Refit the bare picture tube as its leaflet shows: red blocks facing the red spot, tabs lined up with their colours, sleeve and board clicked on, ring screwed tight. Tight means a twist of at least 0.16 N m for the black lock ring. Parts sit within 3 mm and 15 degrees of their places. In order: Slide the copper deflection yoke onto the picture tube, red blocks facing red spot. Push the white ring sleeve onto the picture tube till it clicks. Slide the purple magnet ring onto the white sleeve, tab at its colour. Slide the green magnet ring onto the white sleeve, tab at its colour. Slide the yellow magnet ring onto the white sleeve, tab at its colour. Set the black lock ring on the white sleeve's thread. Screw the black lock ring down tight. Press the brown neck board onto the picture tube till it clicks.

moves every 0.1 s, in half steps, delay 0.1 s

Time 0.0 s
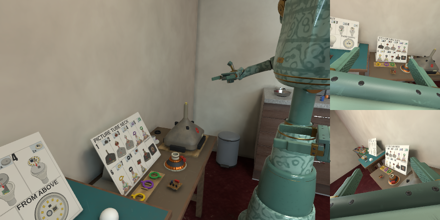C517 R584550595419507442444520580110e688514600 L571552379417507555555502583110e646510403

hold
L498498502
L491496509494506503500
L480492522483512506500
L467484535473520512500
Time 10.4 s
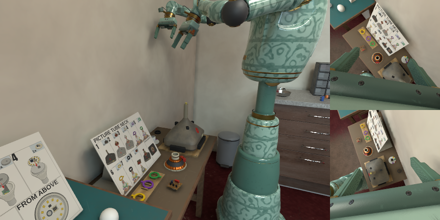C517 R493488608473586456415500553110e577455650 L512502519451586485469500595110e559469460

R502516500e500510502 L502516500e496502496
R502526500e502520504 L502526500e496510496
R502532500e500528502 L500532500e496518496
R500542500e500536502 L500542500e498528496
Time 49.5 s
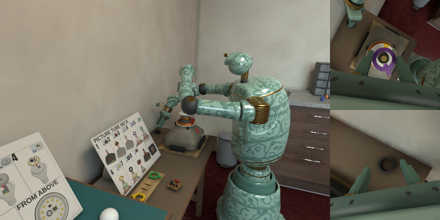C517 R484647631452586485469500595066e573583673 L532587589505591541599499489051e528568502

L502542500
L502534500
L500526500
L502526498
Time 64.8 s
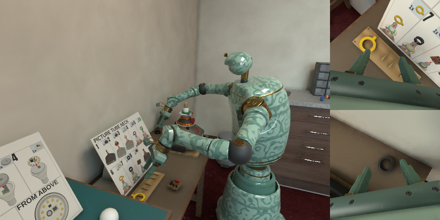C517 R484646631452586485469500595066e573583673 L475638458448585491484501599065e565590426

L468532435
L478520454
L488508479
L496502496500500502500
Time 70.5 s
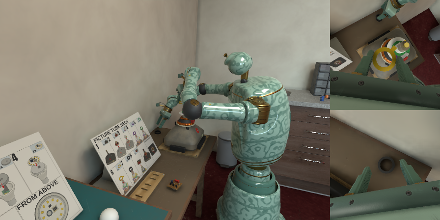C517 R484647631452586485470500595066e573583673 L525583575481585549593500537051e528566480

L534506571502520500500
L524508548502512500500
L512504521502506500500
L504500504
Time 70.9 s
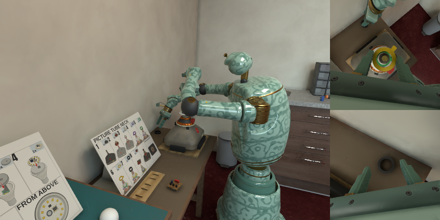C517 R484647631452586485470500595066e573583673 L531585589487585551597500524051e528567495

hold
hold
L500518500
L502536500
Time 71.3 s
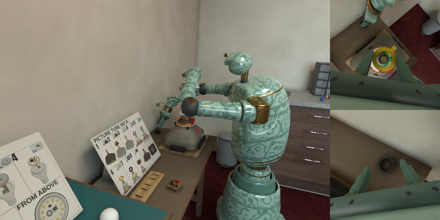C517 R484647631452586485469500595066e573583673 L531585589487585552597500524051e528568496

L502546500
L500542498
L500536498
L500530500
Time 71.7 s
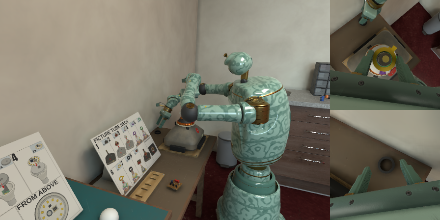C517 R484647631452586485469500595066e573583673 L531594589487585552597500524051e528575495

L502528500
L502530500
L502526498
L500518498e502522500
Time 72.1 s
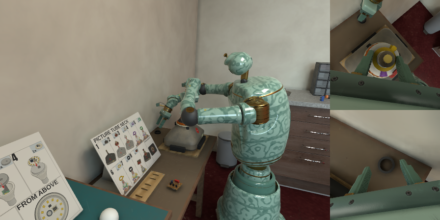C517 R484647631452586485470500595066e573583673 L531601589487585552597500524051e528580494

L500508500
hold
hold
L502500500500500500510
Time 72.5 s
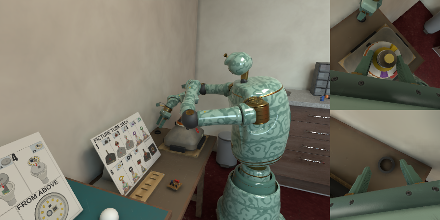C517 R484646631452586485469500595066e573583673 L531603589487585552597500524051e528583494

L502500500500500500508
hold
hold
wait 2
R498512498500508498500 L504484480
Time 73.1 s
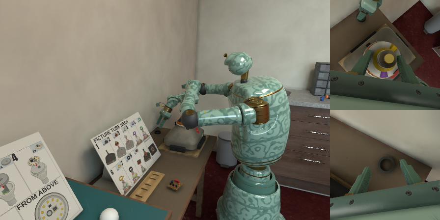C517 R484647631452586485469500595066e573583673 L531603589487585552597500524059e528583494

R496528498500518496500 L508470457500498502500
R496536496501522494500 L507474428500492500500
R496538498503522494500 L502484412500482500500
R498538498502514496500 L494496415500472500500
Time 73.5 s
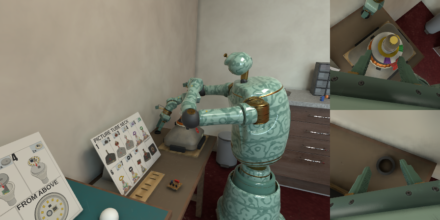C517 R483653631454588491482501598066e570585670 L532598578485584551596500528059e528579486

R500534498500506498460 L489506427498466500500
R502520500500502500460 L484512432498462498500
R502504500500500500460 L482516434498460498521
R502504500500500498490 L482520434498460500500
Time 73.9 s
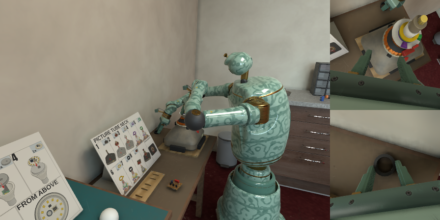C517 R482658630454589494486500599046e568588668 L529600562472584546586500552059e530575471

R502504500500500498490 L480520436498460500500
R502504500500500500490 L478522438498462500500e516500457
L478526438500462498500
L480526438500462500500
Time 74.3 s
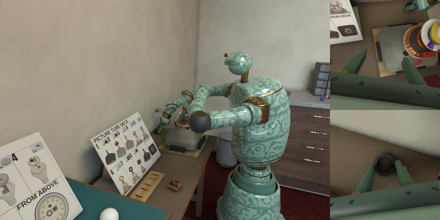C517 R482658630454589494486500599046e568588668 L525605548461585535567500574080e533574461

L480528438498460500500
L480528438498460500500
L482530438498460498500
L482530438500462498500
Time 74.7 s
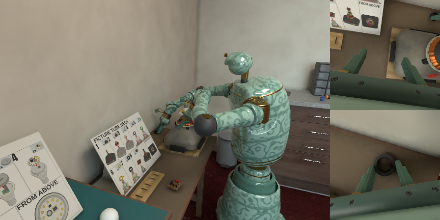C517 R482658630454589494486500599046e568588668 L520611535452585522542500591080e538574452

L482530438500462500500
L484532438498460500500
L486532438498460498500
L486532438500462500500
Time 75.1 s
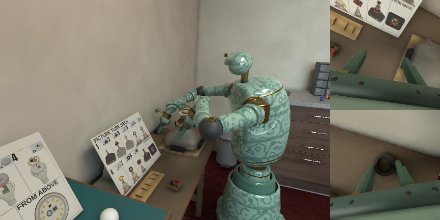C517 R482658630454589494487500599046e568588668 L516618521449586507513500599080e542575446

L486532436500462500500
L488532437500460500500
L490534437498460498500
L492534437498462498500
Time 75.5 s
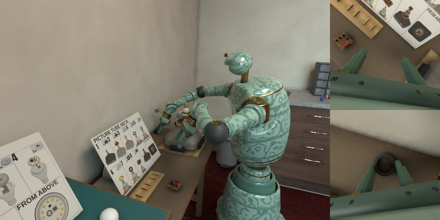C517 R482658630454589494487500599046e568588668 L513625508449586492484500599080e546577440

L492532437500462500500
L492532437500460500500
L494534437500460500500
L496534435500462500500
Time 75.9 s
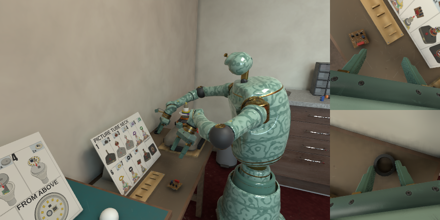C517 R482658630454589494487500599046e568588668 L512632494454586478456500590080e551579436

L494532435500462500500
L494532435500460498500
L496532437500460498500
L496530437500462500500
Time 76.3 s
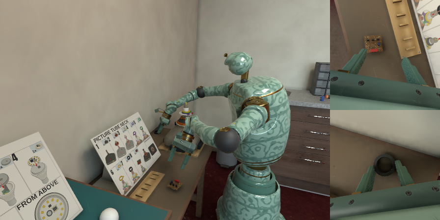C517 R482658630454589494487500599046e568588668 L510640480463586466432500573080e555581432

L495526441500466500500
L496520453500472500500
L499514468500478500500
L500508482
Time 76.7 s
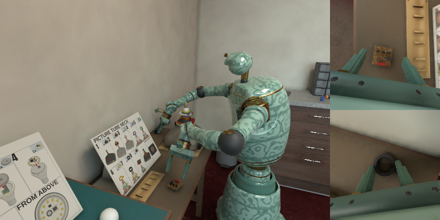C517 R482658630454589494487500599046e568588668 L510645468472586458417500555080e558582429

hold
hold
hold
R504480498
R506452497500496498500
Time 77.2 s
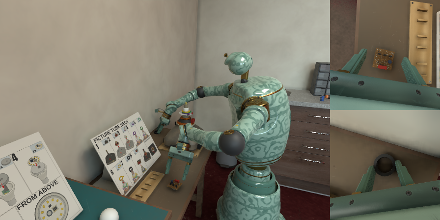C517 R482658630454589494487500599046e568588668 L510646467474586457415500553080e559582429

R513420489500488500500
R522402480500480500500
R530396475500474500500
R535396469498470498500e518446520
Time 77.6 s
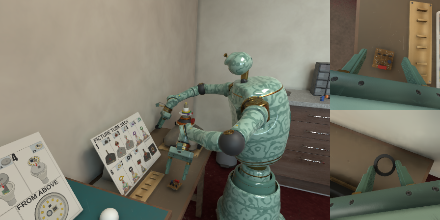C517 R485643628455589491479500598046e571581671 L509646467474586457415500553080e559582429

R540398463498470498500e517448516
R544398462500472500500e517452512
R548400460500472500500
R550404456500470500500
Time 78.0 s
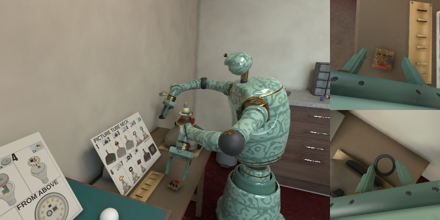C517 R493621621458589481459500591046e575570675 L509646467474586457415500553080e559582429

R552408455500470498500
R557410453500470498500
R561412449500470500500
R565416446498470500500
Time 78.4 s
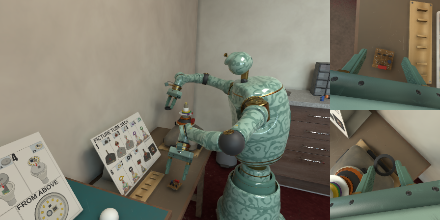C517 R504602611463589473440499580046e577562676 L509646467474586457415500553080e559582429

R568422442498470498500
R570432442500472498500
R574448441500472500500
R572468440500474500500
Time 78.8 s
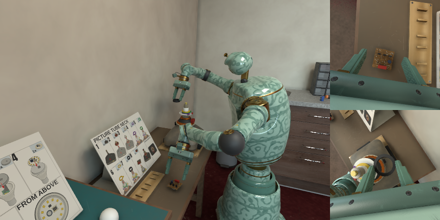C517 R518585600469589466425500566046e578555675 L509646467474586457415500553080e559582429

R559490453500480500500e495488493
R541506466498486500500e498496498
R524508482
hold
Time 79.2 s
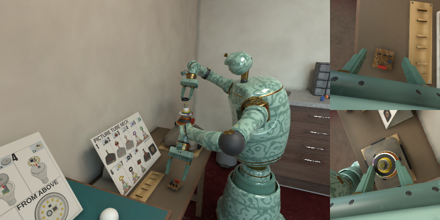C517 R531582590474589462416499554046e577552673 L509646467474586457415500553080e559582429

hold
hold
R500516498
R500532498
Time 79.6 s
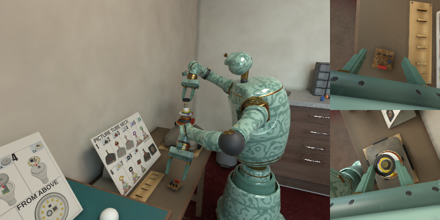C517 R532583589475589461416500554046e577553674 L509646467474586457415500553080e559582429

R500542500
R502540500
R502534500
R502526500
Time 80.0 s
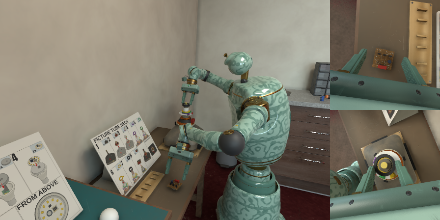C517 R532592589475589461416500554046e576556674 L509646467474586457415500553080e559582429

R500524500
R500522500
R502518500
R502514500
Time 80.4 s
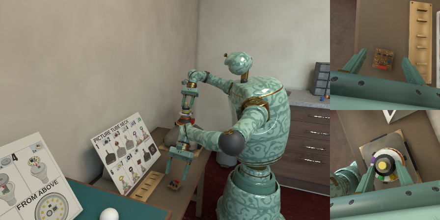C517 R531597589475589461416500554046e576559675 L509646467474586457415500553080e559582429

R502508500
hold
hold
R502502500500506498506
R502502498500516500500
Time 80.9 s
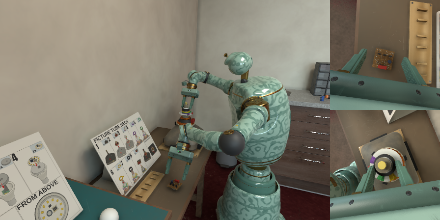C517 R531598589475588461416500554046e576560675 L509646467474586457415500553080e559582429

R502502498500526500500
R502502498500532498500
R502502498500536498500
R502502498500538498500
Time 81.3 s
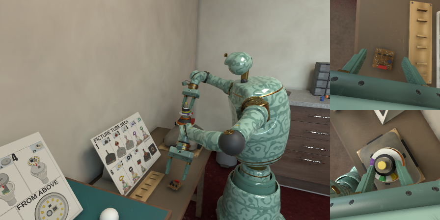C517 R532598589468588466426499567047e576559674 L510646467474586457415500553080e559582429

R502502498500538500500
R502502498500536498500e485480485
R502502498500536498500
R502502498500538498500
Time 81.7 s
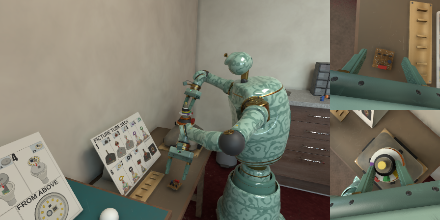C517 R532598588460588476447500585047e573556672 L509646467474586457415500553080e559582429

R502502498500536500500
R502500498500536500500
R502500498500536498500
R502500498500538498500
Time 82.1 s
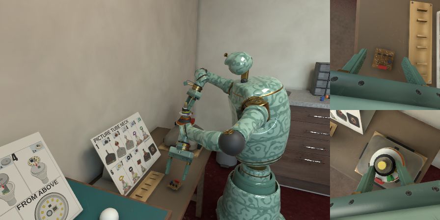C517 R532598588455588487472499596047e568552667 L509646467474586457415500553080e559582429

R502500498498538500500
R502500498500536500500
R500500498500536500500
R500500498498536500500
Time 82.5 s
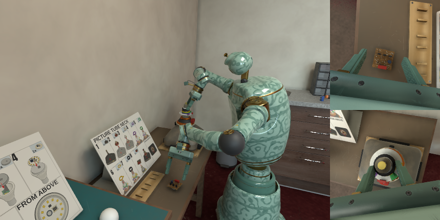C517 R532598588453589500499499600047e563549660 L509646467474586457415500553080e559582429

R500500498498536500500
R500500498500536500500
R500500498500536500500
R500500498498536500500
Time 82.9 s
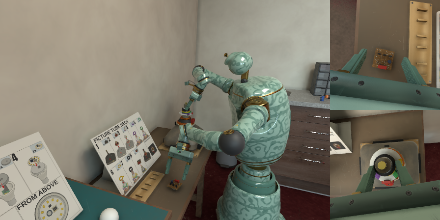C517 R532598588455589513526499596047e559546653 L509646467474586457415500553080e559582429

R500500498498538500500
R500498498500536500500
R500498498500536500500
R500498498500536500500
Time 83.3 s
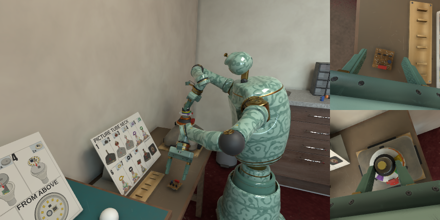C517 R532598587461589525552499585047e556544646 L509646467474586457415500553080e559582429

R500498498500536500500
R500498498500534500500
R500498498500528500500
R500498498500520500513
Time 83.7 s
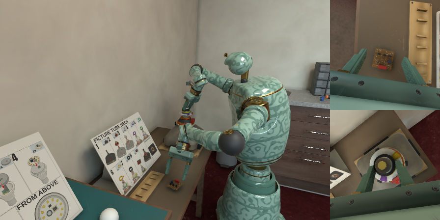C517 R532598587469589534573499568047e553543641 L509646467474586457415500553080e559582429

R500498500498510500500
hold
R502500500500500500500
R502500500500500500500
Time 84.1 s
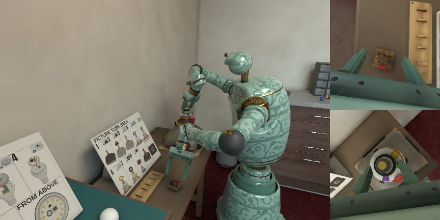C517 R532598587472589536579500561060e553543639 L509646467474586457415500553080e559582429

R498500502494500495500
R497502506487500491500
R497504506481500486500
R500504502477500484500
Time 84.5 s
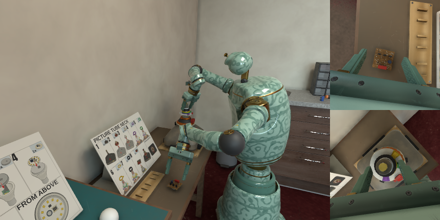C517 R531598587475591532579500561060e553545642 L509646467474586457415500553080e559582429

R500502500474500482500
R500502500474500482500
R502502500476500480500
R502502500476500482500
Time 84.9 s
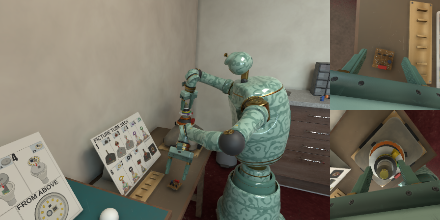C517 R531599588488598515579501561060e555552650 L509646467474586457415500553080e559582429

R502502500479500484500
R502500500487500491500
R502500500494500495500
hold
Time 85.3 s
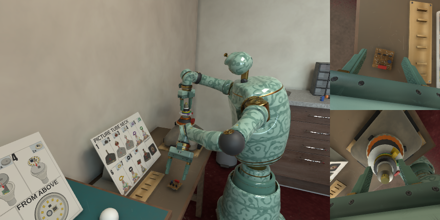C517 R531600588499600500579500561060e556558655 L509646467474586457415500553080e559582429

hold
R500498500
R500498500500496500497
R502498500500478500500
R502500500500456500500
